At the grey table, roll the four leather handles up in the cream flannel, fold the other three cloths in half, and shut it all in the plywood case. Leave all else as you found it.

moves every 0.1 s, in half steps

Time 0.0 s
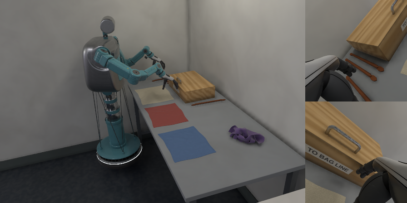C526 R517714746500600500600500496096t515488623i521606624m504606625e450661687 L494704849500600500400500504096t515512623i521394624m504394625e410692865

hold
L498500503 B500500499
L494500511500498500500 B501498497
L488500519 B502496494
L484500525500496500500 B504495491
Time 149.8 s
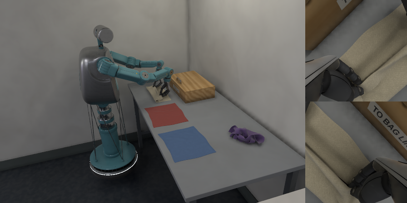C526 R495730751427565479562576518000t513547621i521553625m507556626e463672707 L482730799427565480437424482000t515456623i522446625m502449624e431674822

hold
hold
hold
hold
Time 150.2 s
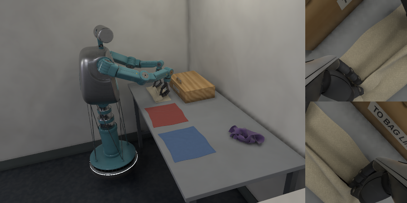C526 R495731751427565479562576518000t513548621i521553625m507557627e463672707 L482730799427566480437425482000t515456623i522446625m502449624e431674822

hold
hold
hold
hold
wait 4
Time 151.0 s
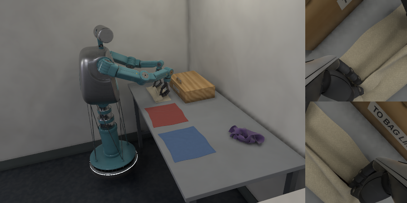C526 R496730751427565479562576518000t513548621i521553625m507557627e463672707 L482730799427566480437425482000t515456623i522446625m502449624e431674822

R500498500501500498500t507526486i498478489 L500498500t505469483i497524488
R502496501501500496500t505514493i498488494m498492495 L500498500502500497500t503481491i498514493m502502498
R502496501502500494500t503492501i500505499m498505498 L502496501502500494500t501504499i499497498m501490500
R500496500502500494500t503478504i500515501m498512499 L502496501502500494500t500518502i499486500m500484501
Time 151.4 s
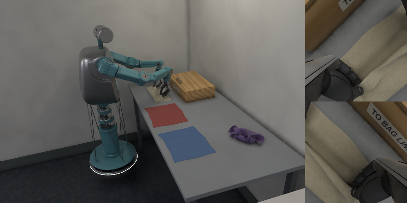C526 R496730751429568480565574519000t512545621i521556624m505559625e463673705 L482730799429568480435427481000t515457622i521444624m503443624e430675823

R501496498502500494500t504475504i501517501m499513499 L501494498502500494500t500522502i499485500m501483501
R501496498502500494500t502480503m499509500 L501496498503500492500i500487501e492502517
R502496501502500494500t500493500i500505500 L500498500502500494500t500507501i500495501m501496501e494498518
R502498501501500496500t500499500i501500500 L502498501t500501500i500499500e496494512
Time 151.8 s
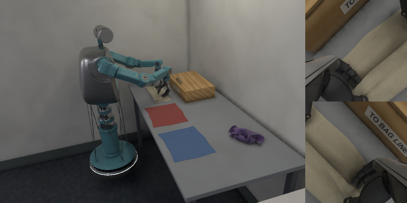C526 R496729751432571481568571520032t515523624i521570625m504570625e463675702 L482729799432571482432430480032t515477624i521430626m504430625e429675826

Ri500499500 L500498500498500499500i500501500
hold
L500500500
hold
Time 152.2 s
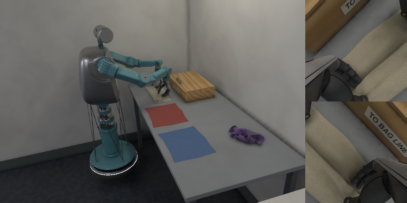C526 R496729751432571481568570520031t515524624i521570625m504570625e463675702 L482729799433571481431430480030t515476624i521431625m504430626e429675827

hold
R502494501502500491500 L502494501503500492500
R504488501505500484500 L504490501505500484500
R504484501507500478500 L506486502507500478500
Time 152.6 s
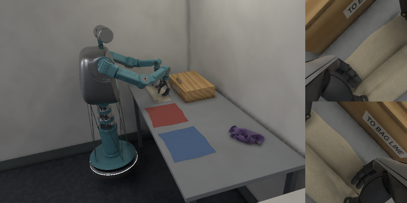C526 R497728751438577482574564521031t515524624i521570625m504570625e463676699 L483728799438577483426436479030t515476624i521431625m504430626e428676829

R507482500508500473500e501510456 L506480502508500473500
R506482502509500472500e503504452 L504480501509500472500
R503482500509500472500e501504456 L502482501507500470500
R497484498509500472500 L497484500507500470500
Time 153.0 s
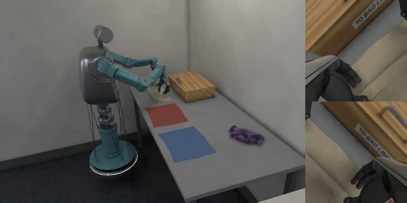C526 R499724752456589487586546525031t515524624i521570625m504570625e463678690 L485724800456589488414455476030t515476624i521431625m504430626e422678835

R491486498509500472500 L491486498509500472500
R484488495507500470500 L485488496509500472500
R480490493507500470500 L480490493507500470500
R478492493509500472500 L478492493507500470500
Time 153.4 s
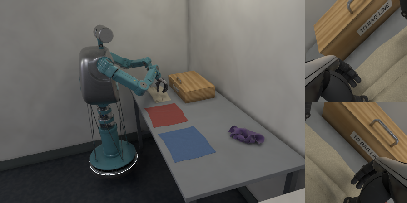C526 R496722751477597493593524527031t515524624i521570625m504570625e460682681 L482722799477597494406477474030t515476624i521431625m504430626e415682841

R478492496508500473500 L478492493508500473500
R482494497506500479500 L484494495506500479500
R490496497505500486500 L488498496502500487500
R494498498502500494500 L494498498502500494500
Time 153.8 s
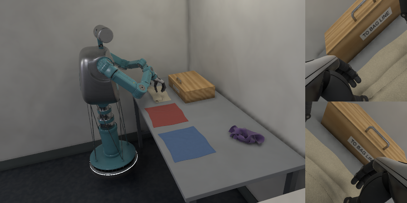C526 R493721750491600498596510527031t515524624i521570625m504570625e457685675 L479721798491600497404491473030t515476624i521431625m504430626e409685844

R498500499
L502500501
hold
hold
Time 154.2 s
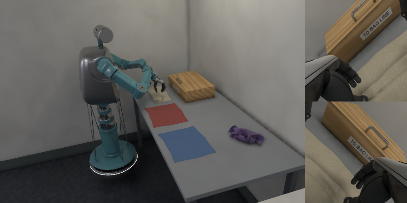C526 R493721750491600497596510527031t515524624i521570625m504570625e457685675 L480721798491600498404491473030t515476624i521431625m504430626e409685844

R497502498t500505500i500495500m500496500 L497504500t500496500i500505500m500506500
R492506497500500503500 L494506501499500502500
R489510494499500504500t500505500i500495500m500496500 L493510502499500504500t500496500i500505500m500506500
R486512495499500504500t500501500i500499500 L492510504499500504500t500496500i500503500
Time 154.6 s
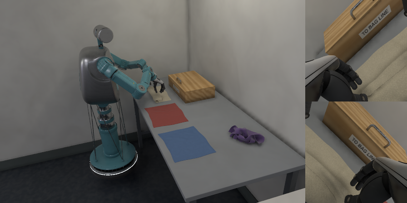C526 R492722749489599497595512527021t515529624i521564625m504566625e456686674 L478722798489599497404489473021t515472624i521436625m504436626e409685844

R485514494498500506500t500508498i500495498m500498499 L490512503499500504500t500494499i500505499m500503499
R485512494t500501500i500498500m500498500 L490512503499500504500t500499500i500501500m500500499
R486512495499500504500t500505499i500496499 L490514503498500506500t500497499i500503499m500501499
R486512495499500504500t501512496i500492498m500496499 L490514503498500506500t500501501i500498501m500499501
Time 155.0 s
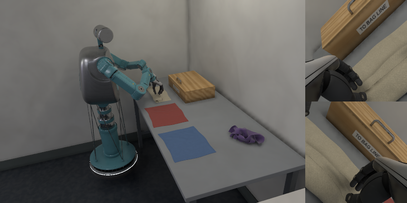C526 R488725748485599496595515527014t516533624i521561625m504564625e455687673 L476725799485599496405485473015t515468624i521439625m504438625e407686845

R486514495498500506500t500501500i500500501m501500500 L490514503499500504500m500499501
R486514495t499495501i500504501m500500501 L493514502499500504500
R490516497m500501501 L494516501
R494518498499500502500 L497516500
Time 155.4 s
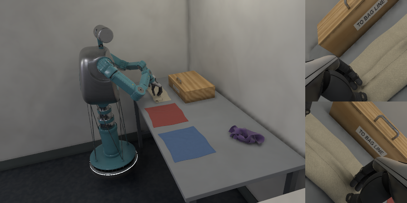C526 R486728747483598495595518527016t515532624i521563625m504563625e453688672 L475728799483598496405482473017t515469625i521437626m504437626e406686845

R498516499 L499514502
R500510500 L500510500
L500506500
R500502500
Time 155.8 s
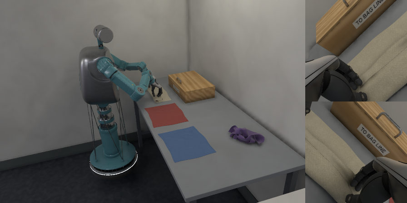C526 R486730747483598495595518527017t515531624i521563625m504563625e453689672 L475730800483598496405483473017t515469625i521437626m504437626e406687844

hold
hold
hold
hold
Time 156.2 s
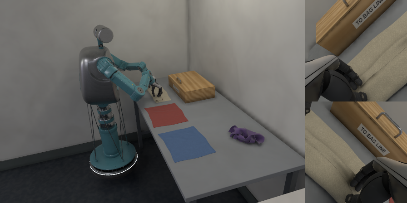C526 R486730747483598495595518527017t515531624i521563625m504563625e453689672 L475730800483598496405483473017t515469625i521437626m504437626e406687844

L498502499
R500502500
R500504500 L500504500
L500504500
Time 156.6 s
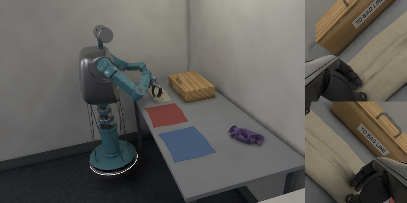C526 R486730747483598495595518527017t515531624i521563625m504563625e453689672 L474731800483598496405483473017t515469625i521437626m504437626e405687844

hold
R498504499 L500502500
L500502500
R500502500i500500501 L500504500
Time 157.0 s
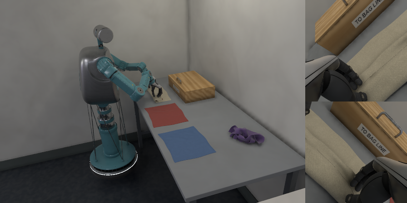C526 R485731747483598495595518527017t515531624i521563625m504563625e453689672 L474731799483598496405483473017t515469625i521437626m504437626e405688844

L500504500
hold
hold
Rm500500501
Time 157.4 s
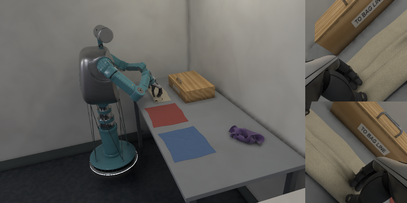C526 R486731747483598495595518527017t515531624i521563626m504563625e453689672 L474731799483598496405483473017t515469625i521437626m504437626e405688844

hold
Li500500499
hold
Ri500500499m500501500
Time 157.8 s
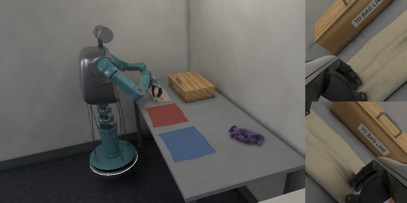C526 R486731747483598495595518527017t515531624i521563626m504562626e453689672 L474731799483598496405483473017t515469625i521437625m504437626e405688844

hold
hold
hold
hold
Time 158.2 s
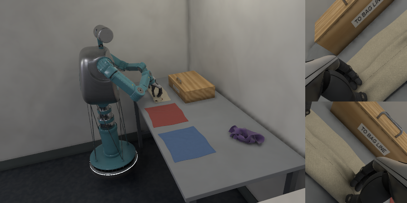C526 R486731747483598495595518527017t515531624i521563625m504563625e453689672 L474731799483598496405483473017t515469625i521437625m504437626e405688844

hold
hold
hold
hold
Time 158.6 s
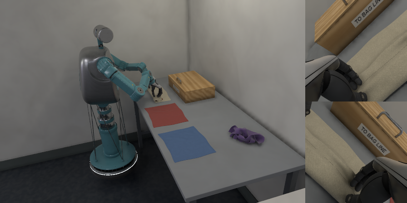C526 R486731747483598495595518527017t515531624i521563625m504563625e453689672 L474731799483598496405483473017t515469625i521437625m504437626e405688844

Li500500501
hold
hold
hold
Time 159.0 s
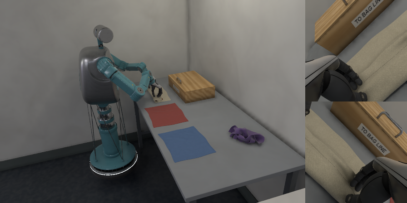C526 R486731747483598495595518527017t515531624i521563625m504563625e453689672 L474731799483598496405483473017t515469625i521437626m504437626e405688844

hold
hold
hold
hold
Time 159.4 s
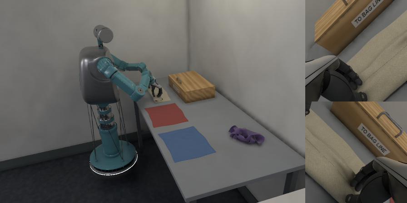C526 R486731747483598495595518527017t515531624i521563625m504563625e453689672 L474731799483598496405483473017t515469625i521437626m504437626e405688844

Li501500500
Li501500499
Rt500497500i500503500m500504500 Lt500501500i500499499m500499500
R502502501t500491500i500509500m500511500 L502502501t500507500i500492499m500493500
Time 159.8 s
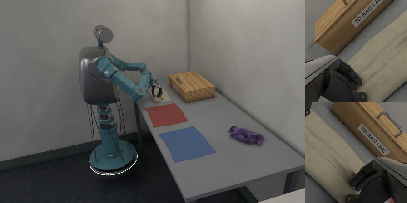C526 R486731747483598495595518527020t515529624i521564625m504565625e453689672 L474731799483598496405483473018t515470625i521437625m504436626e405688844

R504502501501500498500t500486500i500514500m500518499 L504504501498500499500t500512500i500487501m500488500
R504502501t501486501i500515501m500515500 L504504501t500514500i500486501m500486500
R504504501501500498500t501490500m500508500 L506504502
R506504502 L506504502501500498500
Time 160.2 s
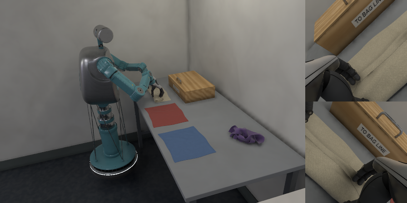C526 R487731747484599496595517527050t515515624i521579626m504581625e452689672 L475732800484599495405483473046t515483625i521422626m504422626e405688844

R506504502501500498500t500498500 L506504502
R506504502 L506504502
R507504500500502497500i500502499m500499500 L506504502500500497500
R507502500i500503499 L507504500
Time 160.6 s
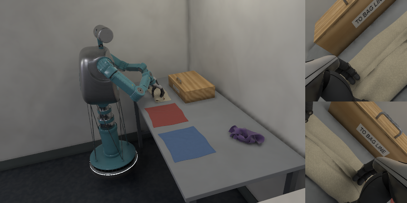C526 R488732748485599496595515527052t515513625i521580625m504580625e452689672 L477733800485599496405485473049t515485625i521422626m504421626e405688844

R506502502501500498500 L504504501
R506502502i500501500 L504504501501500498500
R506502502501500498500i500499501 L506504502
hold
